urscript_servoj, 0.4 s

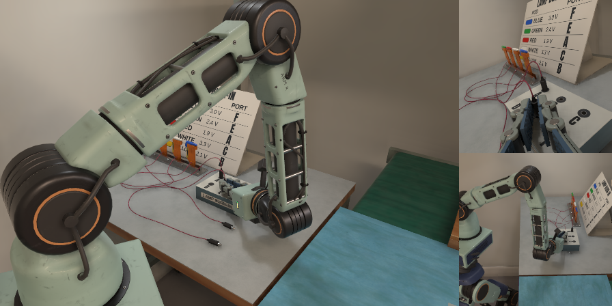R joints 77 56 -6 118 97 79 6, 348 -379 67, 97 2 -26, 3 -100 1, 10. Torso joints 283. Camera -408 -28 554, 82 -38 -43, -41 -91 2
servoj([1.3523, 0.9714, -0.1004, 2.0615, 1.6855, 1.3735, 0.1128])
rq_move(237)
set_torso([0.283])

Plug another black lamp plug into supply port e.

servoj([1.3467, 0.9989, -0.1004, 2.0459, 1.6933, 1.3545, 0.1069])
rq_move(255)
set_torso([0.282])
